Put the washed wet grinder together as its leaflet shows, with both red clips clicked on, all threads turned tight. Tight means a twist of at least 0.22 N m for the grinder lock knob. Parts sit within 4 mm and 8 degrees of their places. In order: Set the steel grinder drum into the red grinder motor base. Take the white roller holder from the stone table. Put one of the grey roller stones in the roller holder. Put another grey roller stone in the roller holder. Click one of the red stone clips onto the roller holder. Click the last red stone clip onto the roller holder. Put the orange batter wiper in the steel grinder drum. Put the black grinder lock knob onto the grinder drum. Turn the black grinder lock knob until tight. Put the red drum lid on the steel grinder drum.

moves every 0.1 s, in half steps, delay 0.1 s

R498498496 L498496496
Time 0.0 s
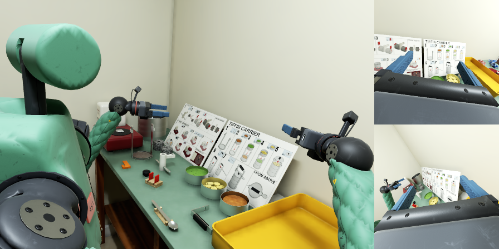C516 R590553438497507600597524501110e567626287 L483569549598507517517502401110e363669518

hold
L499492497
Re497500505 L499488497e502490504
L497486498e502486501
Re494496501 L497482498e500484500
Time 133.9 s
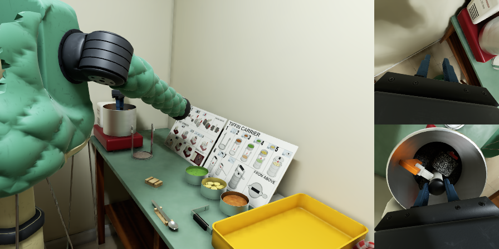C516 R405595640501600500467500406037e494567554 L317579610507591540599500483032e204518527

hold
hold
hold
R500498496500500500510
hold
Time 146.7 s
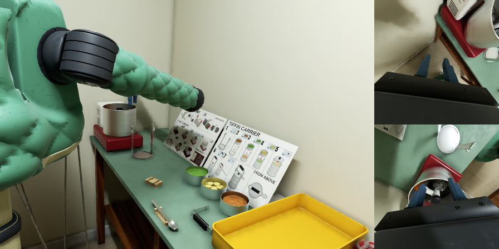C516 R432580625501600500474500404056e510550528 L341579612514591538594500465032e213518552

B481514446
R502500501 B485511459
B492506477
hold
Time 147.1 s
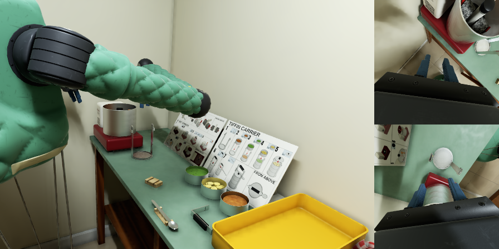C516 R448580613501600500462500407056e513550507 L355579611519591536589500454032e222518567

hold
hold
hold
hold
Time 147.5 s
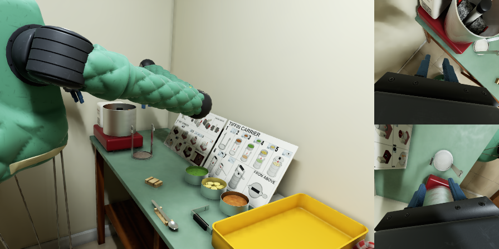C516 R449581613501600500462500408056e513550506 L357579611519591536589500453032e222518567

hold
hold
hold
hold
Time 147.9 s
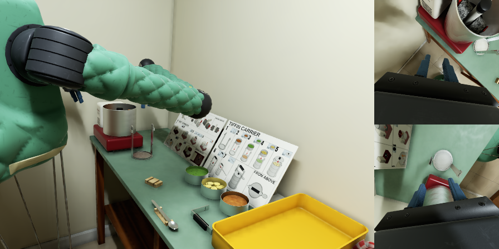C516 R448580612501600500462500408056e513550506 L356579611519591536589500454032e222518567

hold
R528502459499504497497
R556508419499506497497
R571510403498508496500e570486430
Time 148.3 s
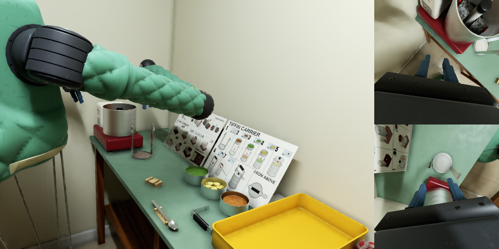C516 R454582605502600500460501409053e520551499 L356579611519591536589500453032e222518567

R568510403498508496500e566476433
R567510408498508496500e559488429
R565514408498508496500
R565512408496510495500
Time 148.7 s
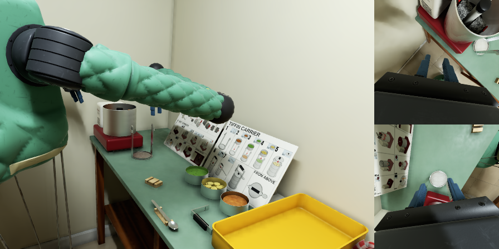C516 R469584585505600498454501411053e535548481 L356579611519591536589500454032e222518567

R566512407496510495500
R567512408496508495500
R567512408498508496500
R567510405497508498500
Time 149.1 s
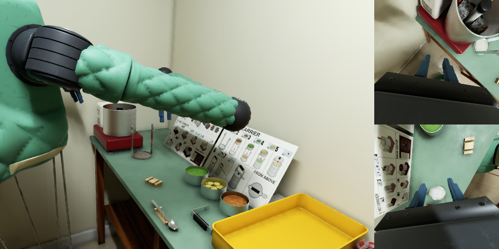C516 R483588566509600496448501414053e545548461 L356579611519591536589500454032e222518567

R566512407495508497500
R565512408496508495500
R566512407496508495500
R566512407496508495500e525484407
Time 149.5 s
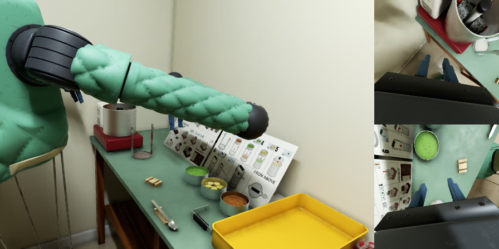C516 R497591546511599493443501418053e552547440 L356579611519591536589500454032e222518567

R565512408498508496500
R567510408498510496500
R567512405495510497500
R565512408495508497500
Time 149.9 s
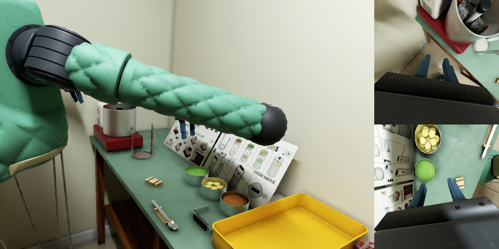C516 R512594526514599490438500422053e556543417 L356579611519591536589500454032e222518567

R564512410498508496500
R566512409498508496500e502470407
R565512408495508497500
R565510408495508497500
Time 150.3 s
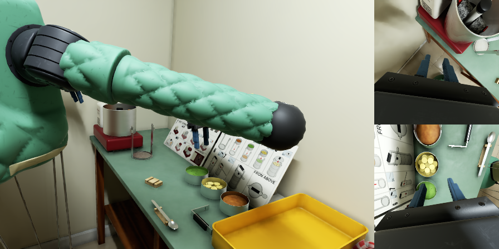C516 R526597507515598486433500425053e557537394 L356579611519591536589500454032e222518567

R565512408496508495500
R565512408498508496500
R565512408497508498500
R566510407495508497500
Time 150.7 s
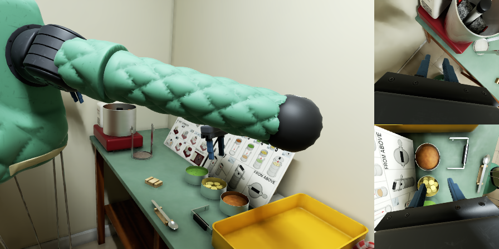C516 R540600487517597483429500430053e554529373 L356579611519591536589500454032e222518567

R563510407496508495500
R564510410498508496500
R566512407496510495500
R565512408495510497500
